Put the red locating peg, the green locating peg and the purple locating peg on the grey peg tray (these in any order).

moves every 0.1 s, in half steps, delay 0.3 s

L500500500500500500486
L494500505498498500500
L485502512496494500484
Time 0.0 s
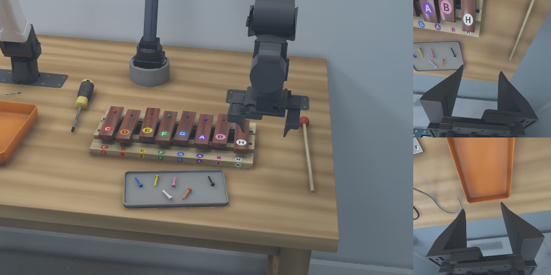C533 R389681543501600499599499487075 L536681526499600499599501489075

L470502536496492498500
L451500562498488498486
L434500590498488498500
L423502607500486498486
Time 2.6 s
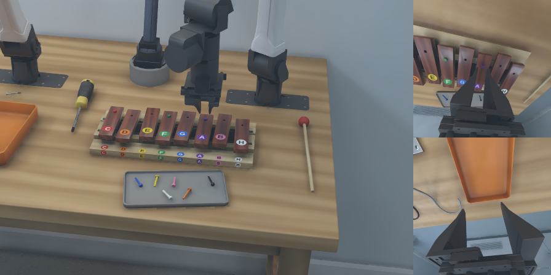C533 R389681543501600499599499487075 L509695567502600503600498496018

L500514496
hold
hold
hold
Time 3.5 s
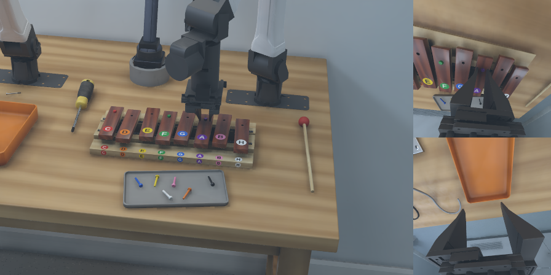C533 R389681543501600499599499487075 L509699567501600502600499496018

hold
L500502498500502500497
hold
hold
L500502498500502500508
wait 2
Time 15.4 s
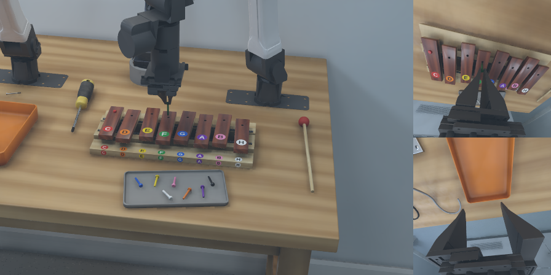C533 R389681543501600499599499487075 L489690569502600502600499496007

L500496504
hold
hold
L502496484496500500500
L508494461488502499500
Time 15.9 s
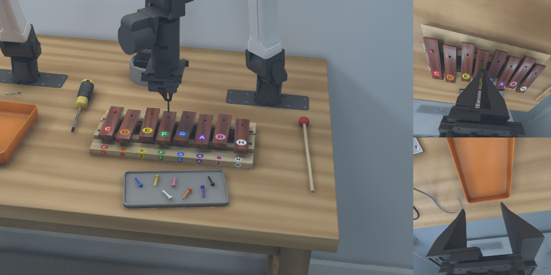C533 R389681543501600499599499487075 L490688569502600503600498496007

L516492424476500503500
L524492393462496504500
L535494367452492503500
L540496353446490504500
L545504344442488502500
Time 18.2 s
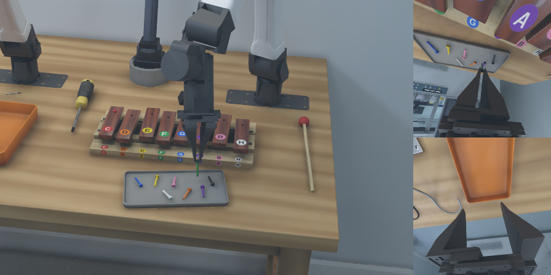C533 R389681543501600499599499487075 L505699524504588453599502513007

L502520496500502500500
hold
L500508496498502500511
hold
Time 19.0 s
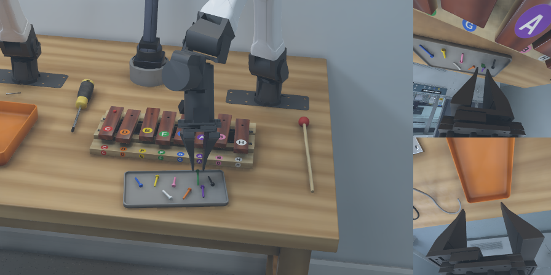C533 R389681543501600499599499487075 L506704523505588453599502513018

L504490516508500499500
L504478536516498496500
L486460556524500497500
L464444574530500497500
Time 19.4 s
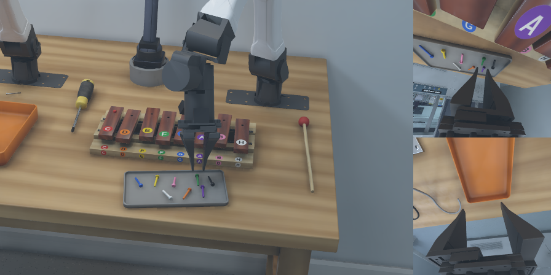C533 R389681543501600499599499487075 L506704523504588453599502513018

L438444593536502498500
L423450607540504498500
L419466624544504495500
L418476632546504495500
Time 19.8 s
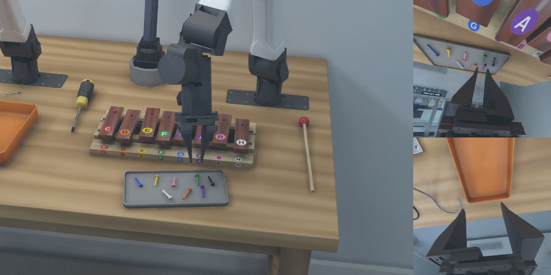C533 R389681543501600499599499487075 L503699526504590457599501512018

L416484634546504495500
L414488632546504495500
L412492629544502497500
L411496623542502497500
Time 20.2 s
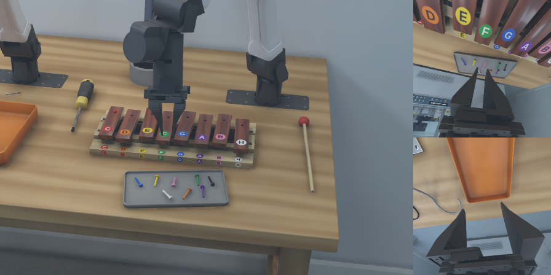C533 R389681543501600499599499487075 L489691539501595470600500506018

L412502613538502498500
L415510602532502498500
L427520587524502499500
L444528571518500500500
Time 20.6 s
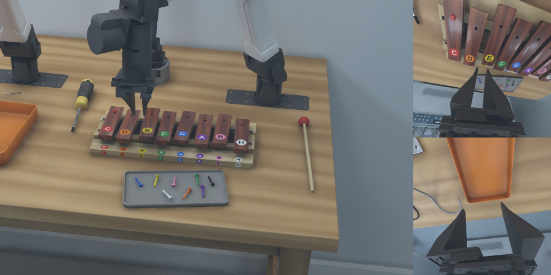C533 R389681543501600499599499487075 L474689555501599487600499500018

L465530548512498499500
L481528528
L489520513
L493514507
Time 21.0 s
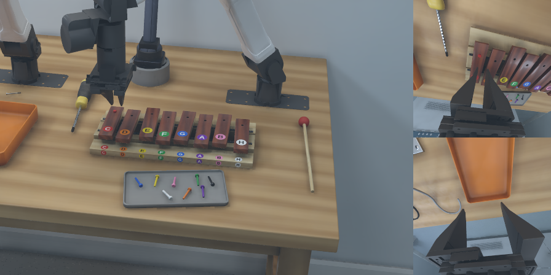C533 R389681543501600499599499487075 L462692569501600499600499496018

hold
hold
hold
hold
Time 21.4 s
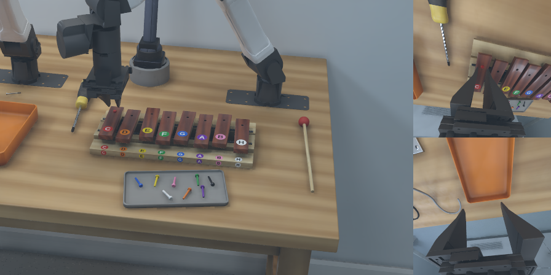C533 R389681543501600499599499487075 L460695572502600502600498496018

L496508500
L496514502
L498520502
L498522502
L498518500
hold
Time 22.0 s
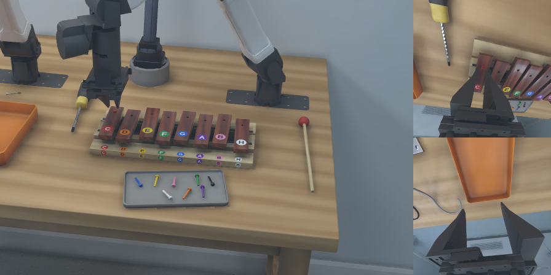C533 R389681543501600499599499487075 L460696572502600502600498496018

hold
L494504501
hold
hold
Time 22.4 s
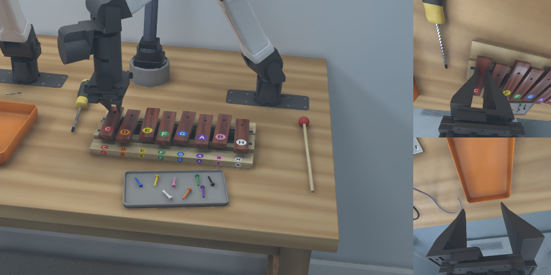C533 R389681543501600499599499487075 L460698572502600502600498497018

L496502502502500500482
hold
hold
hold
L496502500500498502497
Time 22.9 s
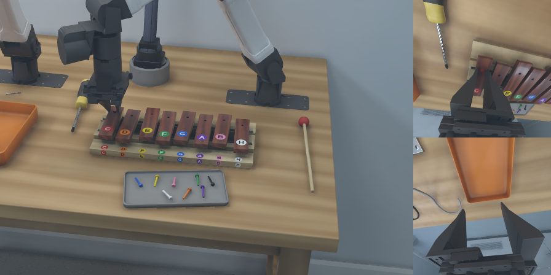C533 R389681543501600499599499487075 L460698572502600502600498496014

hold
hold
L496502500500498502508
hold
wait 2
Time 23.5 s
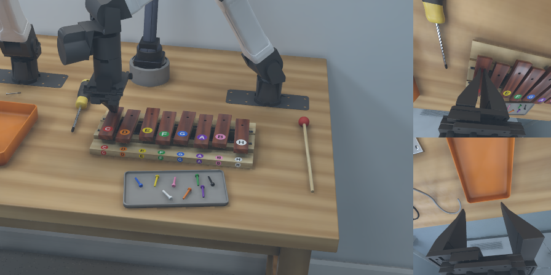C533 R389681543501600499599499487075 L460698572502600502600498496007

hold
L498496504502498500500
L501492506
L503484506
L505478506504498498500
L507472505
L507466507
L507462507
L507458507
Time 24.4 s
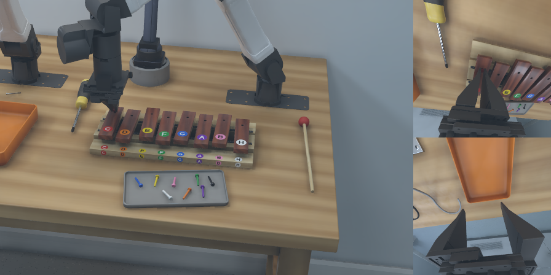C533 R389681543501600499599499487075 L460697572502600502600498497007

L505456506502500500500
L503460506
L503470506502500500500
hold
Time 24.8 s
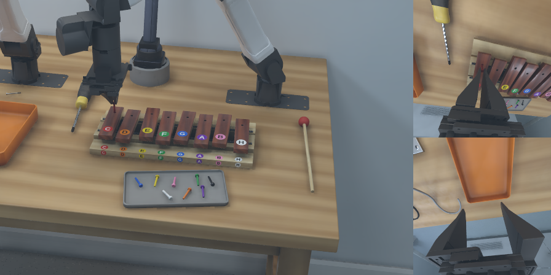C533 R389681543501600499599499487075 L460692572502600503600498497007

hold
hold
hold
hold
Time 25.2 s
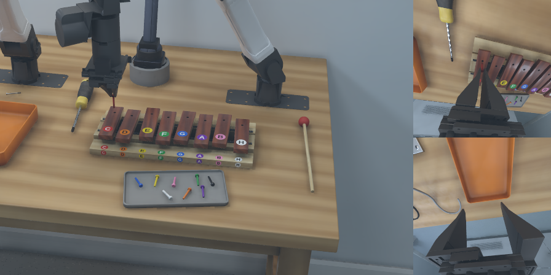C533 R389681543501600499599499487075 L460688572502600502600498497007

L506494481496502500500
L513494456490502501500
L521492421480500502500
L532492390470498503500
L539492363462496504500
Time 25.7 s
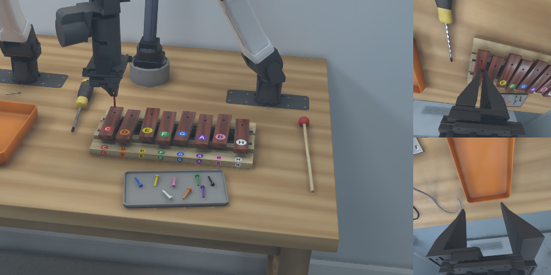C533 R389681543501600499599499487075 L461688572502600503600498497007

L541494346456494505500
L544498338454494503500
L544502334452494503500
L542506332450494504500
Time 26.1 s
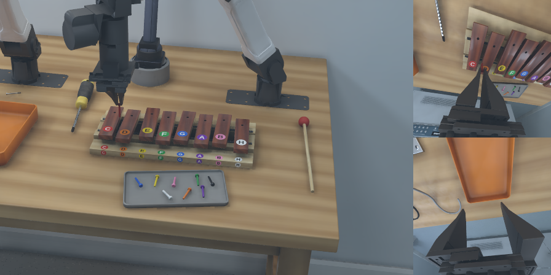C533 R389681543501600499599499487075 L465687560501600494600499500007

L541510330450492504500
L540516335452492503500
L541524344456492503500
L536536371464494500500
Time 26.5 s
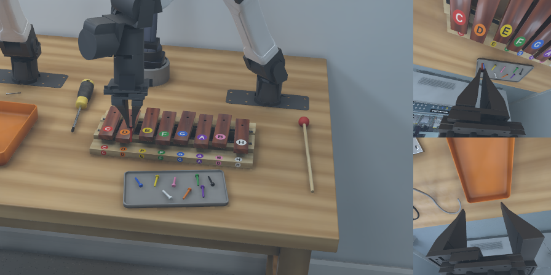C533 R389681543501600499599499487075 L472688538501597476600500506007

L529546404
L517544438482500498500
L506536463490502499500
L500524478
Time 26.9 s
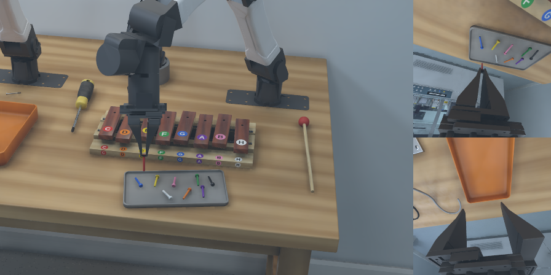C533 R389681543501600499599499487075 L481693516504590458599502513007

hold
hold
hold
hold
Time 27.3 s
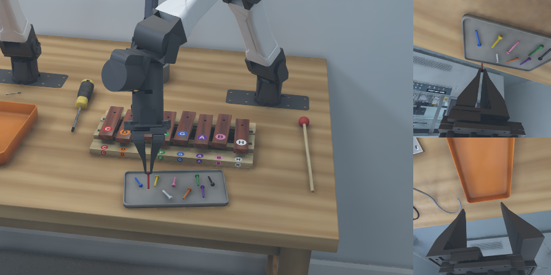C533 R389681543501600499599499487075 L482698511504589454599502513007

hold
L499510492
L499516490498500500500
L499524490
L499526494
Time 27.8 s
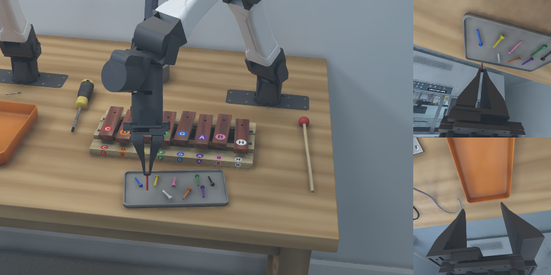C533 R389681543501600499599499487075 L482698510504588453599503513007

L500526496498502500500
L500520496
L499514494498502500500
L497508494498502500511
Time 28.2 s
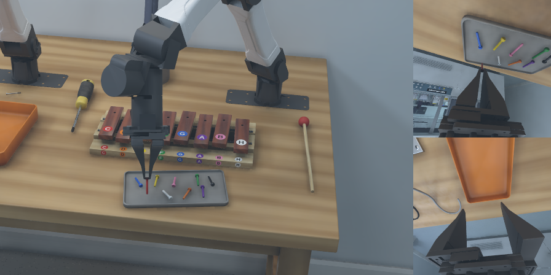C533 R389681543501600499599499487075 L482700510504588453599503513007

hold
L500504496
hold
hold
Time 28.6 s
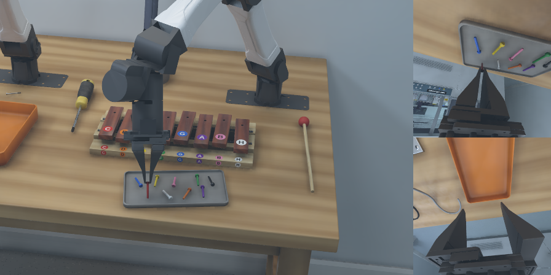C533 R389681543501600499599499487075 L482703510504588453599503513009

hold
L510498517511500495500
L518488536521500494514
L519464544534500494500
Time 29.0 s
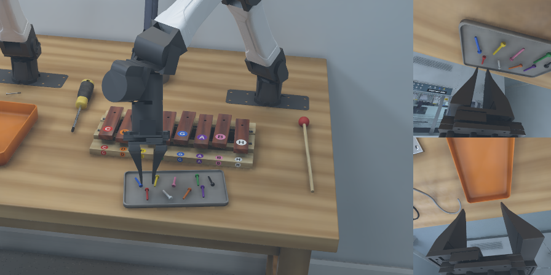C533 R389681543501600499599499487075 L482703510503588453599503513018

L518442550540498496516
L511424547542496499500
L506418550540496500514
L506428552538496500500
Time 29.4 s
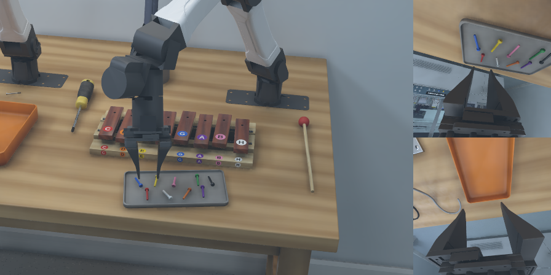C533 R389681543501600499599499487075 L483699511504590457599501512043

L506442550534498500514
L505462548
L505476544
L506488536
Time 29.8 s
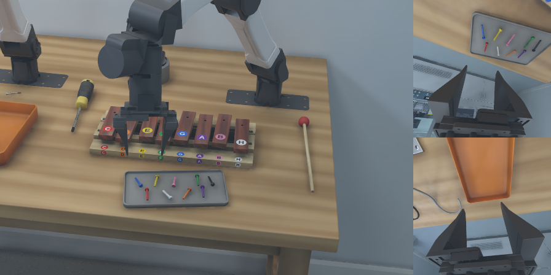C533 R389681543501600499599499487075 L481687512502594466599503513061

hold
L504500516506498499500
hold
hold
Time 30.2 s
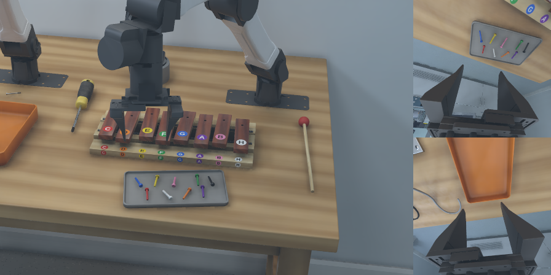C533 R389681543501600499599499487075 L481681517502597476599502514075

hold
hold
hold
hold
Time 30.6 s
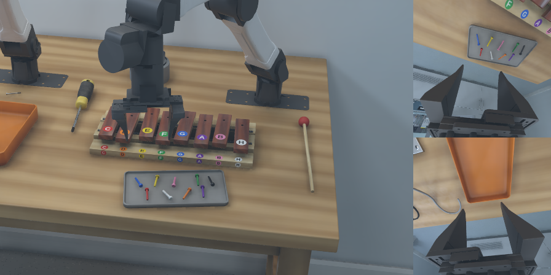C533 R389681543501600499599499487075 L482682518503597478599500514075

hold
hold
hold
hold
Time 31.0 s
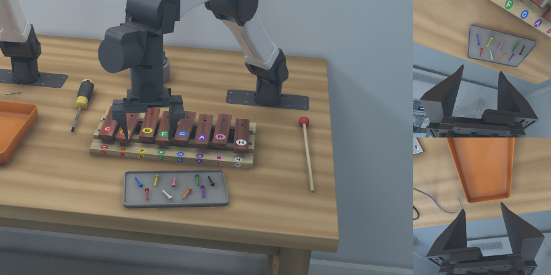C533 R389681543501600499599499487075 L482682518503597478599500514075

hold
hold
hold
hold
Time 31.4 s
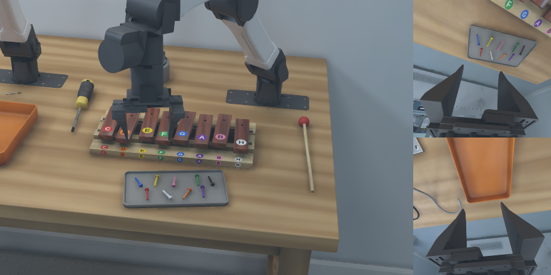C533 R389681543501600499599499487075 L482682518503597478599500514075

done
